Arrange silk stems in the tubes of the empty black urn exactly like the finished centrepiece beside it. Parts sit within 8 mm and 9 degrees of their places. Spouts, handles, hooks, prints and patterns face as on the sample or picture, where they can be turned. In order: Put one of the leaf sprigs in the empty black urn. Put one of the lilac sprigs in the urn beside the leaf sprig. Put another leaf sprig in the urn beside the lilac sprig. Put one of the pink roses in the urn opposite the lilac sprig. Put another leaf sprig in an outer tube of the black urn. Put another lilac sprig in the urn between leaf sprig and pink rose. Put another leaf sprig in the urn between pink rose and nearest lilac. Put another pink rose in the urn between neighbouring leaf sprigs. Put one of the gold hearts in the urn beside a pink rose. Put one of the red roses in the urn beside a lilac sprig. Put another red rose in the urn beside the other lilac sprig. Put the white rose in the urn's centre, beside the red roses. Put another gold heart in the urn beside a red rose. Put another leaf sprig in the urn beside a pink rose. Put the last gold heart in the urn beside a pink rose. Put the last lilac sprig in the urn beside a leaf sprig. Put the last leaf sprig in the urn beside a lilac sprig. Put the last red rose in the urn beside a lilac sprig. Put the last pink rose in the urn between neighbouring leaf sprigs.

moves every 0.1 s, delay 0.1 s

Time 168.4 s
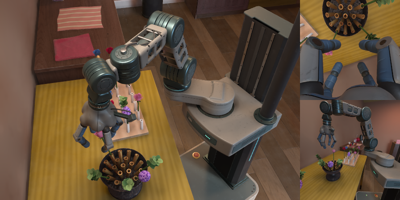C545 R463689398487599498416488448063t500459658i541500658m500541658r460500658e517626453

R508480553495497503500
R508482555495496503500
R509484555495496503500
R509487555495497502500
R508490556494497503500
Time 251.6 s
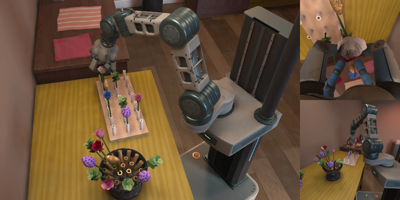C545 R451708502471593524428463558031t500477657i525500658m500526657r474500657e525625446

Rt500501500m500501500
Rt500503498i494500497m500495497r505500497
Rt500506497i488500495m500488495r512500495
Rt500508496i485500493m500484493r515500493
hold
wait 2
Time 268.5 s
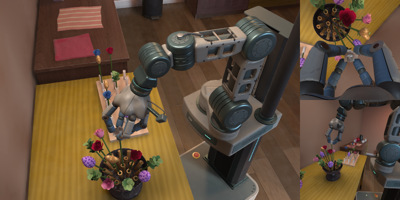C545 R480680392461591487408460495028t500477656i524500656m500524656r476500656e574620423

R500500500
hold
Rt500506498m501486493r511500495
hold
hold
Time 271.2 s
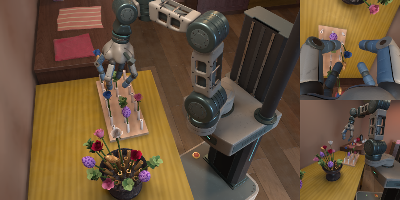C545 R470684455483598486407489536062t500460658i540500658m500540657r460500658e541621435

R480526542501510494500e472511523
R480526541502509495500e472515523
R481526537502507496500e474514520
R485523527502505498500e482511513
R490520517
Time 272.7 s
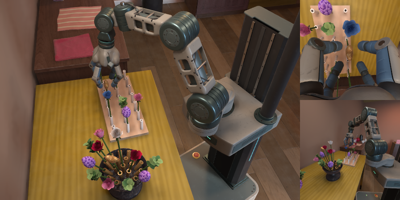C545 R459707476489599490415496553052t500465658i536500658m500536657r465500658e526629447

R499509499t500505500i495500500m500495500r506500500
R499504499500501500500t500505500i495500500m500495500r506500500
Rt500505500i495500500m500495500r506500500
R500501500t500505500i495500500m500495500r506500500
Rt500505500i495500500m500495500r506500500
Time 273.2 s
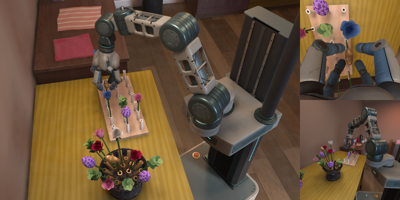C545 R459709476489599491416496555037t500473658i529500658m500529657r474500658e526630446

R500500500t500505500i495500500m500495500r506500500
Rt500505500i495500500m500495500r506500500
Rt500505500i495500500m500495500r506500500
Rt500505500i495500500m500495500r506500500
Rt500503500i499500500m500495500r503500500
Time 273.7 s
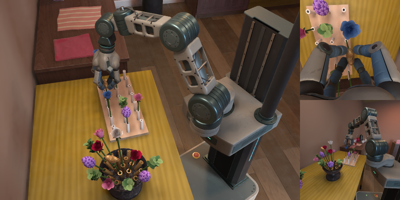C545 R459709476489599491416496555023t500480658i523500658m500522658r482500659e526630446

Rt500503498i495500498m500496498r505500497
R500499500t500506496i489500495m500490495r511500494
R500492500t500510495i484500492m500485492r516500491
R500483500i484500492
R500473500
R500465500
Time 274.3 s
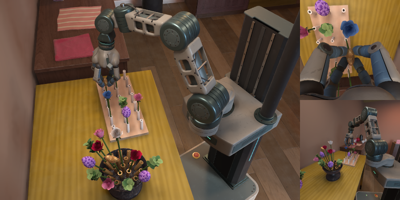C545 R459703476489599491416496554020t500481657i521500657m500521657r483500657e526628446

R500458500
R499456500
R496461497
R492471492499500499500
R486486482
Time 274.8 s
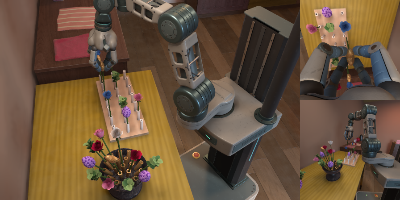C545 R457682474489599492416495555020t500481657i521500657m500520657r483500657e523623451

R482499470499499499500
R486505456
R496504447
R509499446499500502500
R520495448499500503500
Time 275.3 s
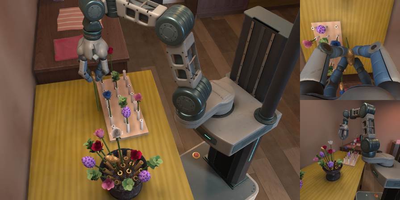C545 R453682452490599490416496554020t500481657i521500657m500520657r483500657e525623442

R527493451500500503500
R531491453500499503500
R533490455499499503500
R535489457499500503500
R537490458499500503500
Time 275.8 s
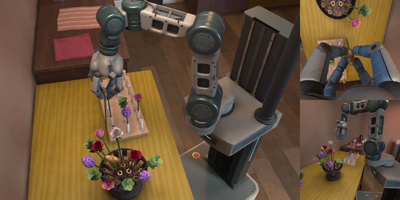C545 R469677428483598489416492554020t500481657i521500657m500520657r483500657e548620428

R538490459499499504500
R540491461499499505500
R541493462498499506500
R542495463498500507500e558504495
R541497465498500507500e556504501
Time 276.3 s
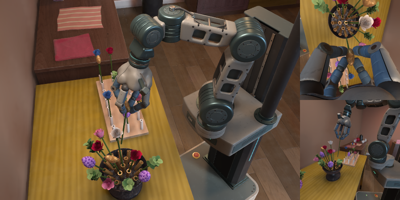C545 R489673407473595487417484553020t500481657i521500657m500520657r483500657e576621422

R534504471498500505500
R521510479499500504500
R508517487
R502518494500499501500
R499512498
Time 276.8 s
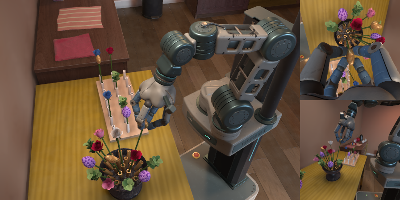C545 R499679397468593485418480553020t500481657i521500657m500520657r483500657e589622426

hold
hold
hold
R500502500500503500500
R500505500500505499500
R499509500
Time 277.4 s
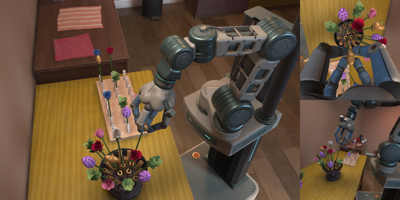C545 R499681397467593486419480555020t500481657i521500657m500520657r483500657e589622426

R497511500
R496514500
R497516499
R498517499
R498516500500500501500
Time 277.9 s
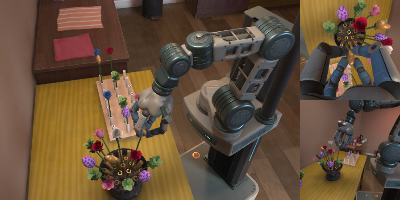C545 R497688396468594486420481557020t500481657i521500657m500520657r483500657e587621426

R499512500499500502500
R501508500
R501504500
hold
hold
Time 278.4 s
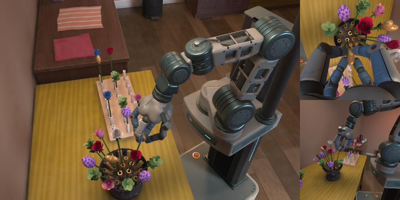C545 R497692396466593486420480557020t500481657i521500657m500520657r483500657e588622426

hold
Rt500506497i489500495m500489494r511500494
Rt500502499i496500498m500496498r504500498
Rt500499500i501500500m500501500r499500500
Rt500497500i503500500m500503500r497500500
Rt500495500i505500500m500505500r495500500
Rt500488500i512500500m500512500r485500500
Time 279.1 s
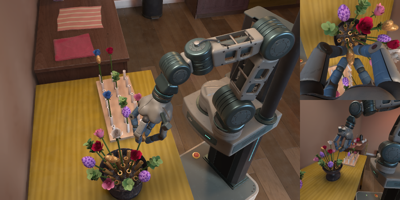C545 R497692396466593486420480557026t500479657i523500657m500523657r480500658e588622426

Ri510500500m500509500r487500500
Rt500494500i505500500m500505500r492500500
hold
Ri499500500
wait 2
Rt500491500i508500500m500509500r491500500
R500499500
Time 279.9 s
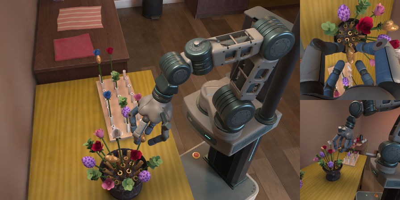C545 R497692396466593486420480557049t500466657i534500657m500534657r466500658e588622426

R501498501
R502496501t500498500
R503491502
R505486503
R506482509
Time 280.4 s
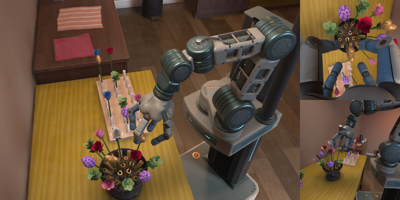C545 R499689397466593486420480557063t500459657i540500657m500541657r459500658e590622426

R505481516
R502483530502500498500
R499488542503501496500
R495494551504501494500
R493500554504500493500
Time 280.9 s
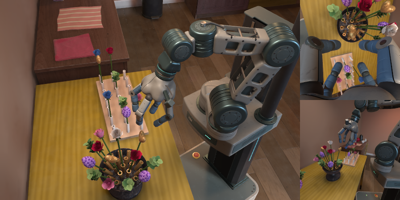C545 R500682414470595489420481557063t500459657i540500657m500541657r459500658e590624419

R490506555504500492500
R488510554505500492500
R486514553505500493500
R486518551506500493500
R484522548506500494500
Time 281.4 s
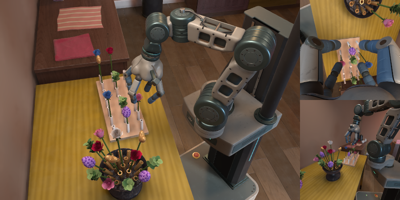C545 R494688442483598497417487555063t500459657i540500657m500541657r459500658e571622416

R482525545507500494500
R479530542508501495500
R476534536509501496500
R474539526508500496500
R474541516507500497500
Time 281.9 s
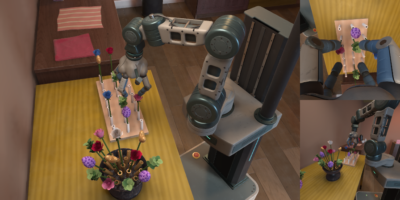C545 R483704462492599508416489554063t500459657i540500657m500541657r459500658e551620427

R479537508505500498500
R487528503
R494516501
hold
hold
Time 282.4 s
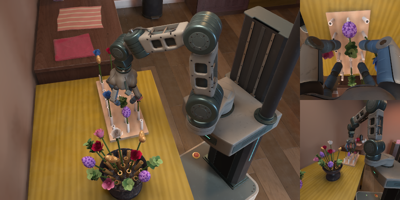C545 R477716465494599512416489553063t500459657i540500657m500541657r459500658e540621431

hold
R499509500t500504500i495500500m500496500r506500500
R499518501
R498520502t500504500i495500500m500496500r506500500
R499515502t500504500i495500500m500496500r506500500
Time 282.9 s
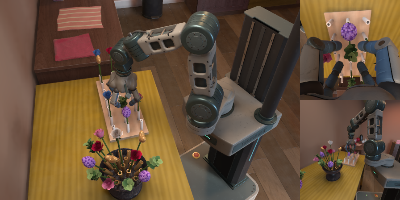C545 R477722465494599512416489553055t500463657i536500657m500537657r465500658e538621432

R500509501t500504500i495500500m500496500r506500500
R500504501t500504500i495500500m500496500r506500500
Rt500504500i495500500m500496500r506500500
Rt500504500i495500500m500496500r506500500
R500500500t500504500i495500500m500496500r506500500
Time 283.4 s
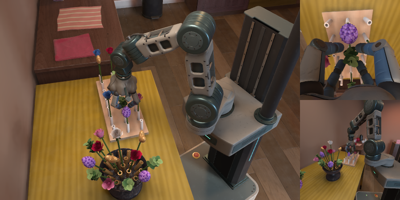C545 R476724466494599512416488553043t500470657i528500657m500532657r473500658e536621433

Rt500504500i495500500m500496500r506500500
Rt500504500i498500500m500496500r506500500
Rt500504500i500500499m500501500r500500499
Rt500504500i500500499r500500499
Rt500504500
Rt500504500
R500499500t500501499i498500499m500497499r504500498
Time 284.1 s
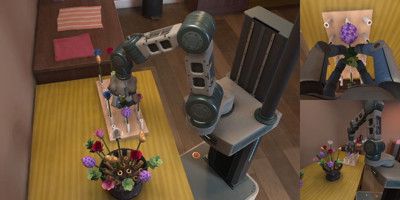C545 R476724466494599512416488553035t500477657i527500657m500531657r476500658e536621433

R500492500t500504498i492500497m500491497r510500496
R500484500t500507496i486500494m500485494r515500493
R500473500t500509496i485500494m500485494r515500493
R500465500t500506497i487500495m500488495r511500495
R500459501t500504498i490500496m500489496r510500496
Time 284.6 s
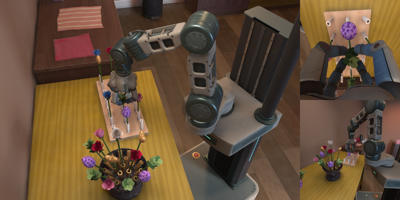C545 R477716465494599512416488553031t500480656i525500657m500529657r478500657e541620431

R499456502498499500500t500504498i489500495m500487495r512500495
R496452500493496501500t500505498i488500495m500485494r514500494
R492452498488494501500t500506498i487500495r515500493
R489462491487494501500
R487474483488494500500
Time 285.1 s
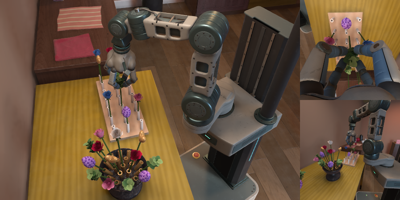C545 R474692465491600501414492550030t500480656i525500656m500529657r478500657e543620432

R487483474488493499500
R487492463486492499500m500484494
R489503455483491498500
R495513449482491497500
R502520449483491497500
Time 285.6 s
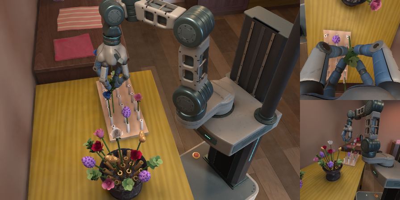C545 R468687446495597478408504538030t500480656i525500657m500529657r478500657e532621441

R507525453485493496500
R508526460488495496500
R506523473
R504517485497499499500
R503509493
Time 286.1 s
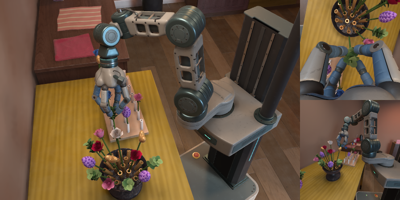C545 R471698426503592460405515528030t500480656i525500657m500529657r478500657e530621440

Rt500503499i490501496m499488495r511501495
Rt500502499i491501496m499489496r510501496
Ri491501497m499489496r510501496
Ri491501497m499489496r510501496
R501501500499501501500i491501497m499489496r510501496
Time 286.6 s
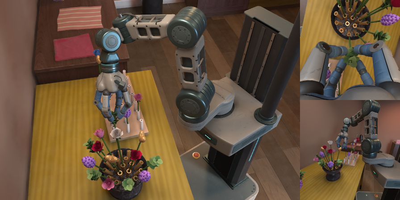C545 R471700425503591459405516527031t500479656i525500657m500529657r478500657e530621439

R504502500497501502500i491501496m499489496r510501496
R505505498497501501500i491501496m499489496r510501496
R503509496i491501496m499489496r510501496
R502513493i491501496m499489496r511501495
R502514491i491501496m499489496r511501495
